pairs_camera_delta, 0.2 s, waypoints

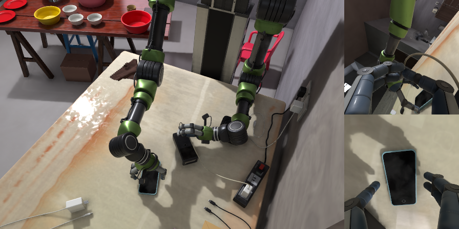R -93 246 1000, -1 62 78, -100 -8 5, 93, tips 0 -56 145, 12 55 147, -12 55 146. L 26 64 999, -96 -13 -24, -27 29 92, 0, tips 0 10 129, 12 -3 131, -12 -10 131. Base. Camera 1752, 1 -62 -78

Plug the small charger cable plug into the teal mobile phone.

R: position x=+0 y=+12 z=+16 rotation rx=-0.1 ry=+0.0 rz=+0.0 grip=+1 thumb thumb_x=+0 thumb_y=+0 thumb_z=+0 index index_x=+0 index_y=+0 index_z=+0 middle middle_x=+0 middle_y=+0 middle_z=+1 | L: position x=+0 y=+0 z=+0 rotation rx=-0.1 ry=+0.0 rz=+0.0 grip=+1 thumb thumb_x=+0 thumb_y=-4 thumb_z=-2 index index_x=+0 index_y=+4 index_z=-3 middle middle_x=+0 middle_y=+4 middle_z=-2 | base forward=+0 left=+0 turn_left=+0.0
